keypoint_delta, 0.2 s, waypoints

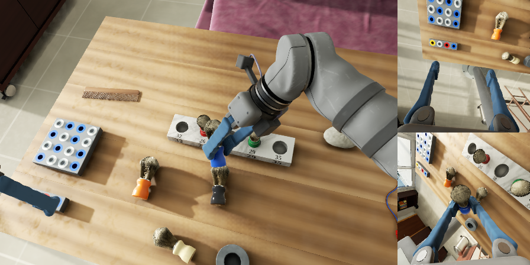R -15 564 264, -54 83 -14, 73 55 41, 27. L -371 495 155, 0 100 0, 96 0 -29, 124. Camera 718, -8 88 47, 100 10 0

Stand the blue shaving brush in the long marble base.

R484507525495498538449466526
